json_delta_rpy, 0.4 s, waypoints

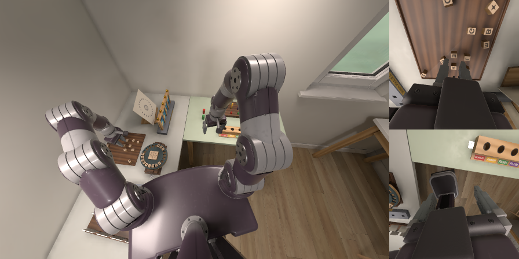R 358 -208 1009, 0 0 -100, 0 -100 0, 94. L 475 365 871, 0 0 -100, 88 -48 0, 27. Base. Camera 9 -15 1647, 50 -12 -86, -23 -97 0

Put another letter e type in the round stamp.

{"right": {"position": {"x": 0.0, "y": 0.1, "z": 0.0}}, "left": {"position": {"x": 4.3, "y": 13.2, "z": -7.5}, "rotation": {"roll": 0.5, "pitch": -0.6, "yaw": 10.7}}, "base": {"forward": 0.0, "left": 0.2, "turn_left": 0.0}}
